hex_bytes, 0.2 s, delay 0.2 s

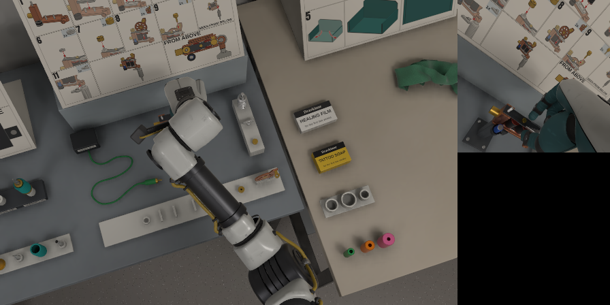R -99 1119 430, 0 100 0, -29 0 96, 8, tips 15 31 125, 15 63 126, 7 44 67, -10 41 60, -21 40 55. Base. Camera 1327, 0 96 29, 100 0 0

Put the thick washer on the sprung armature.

7E57AD7407ED7F77E5DC27FF7D07FF7FF8378017F47FB8108017F4808809802817800800800
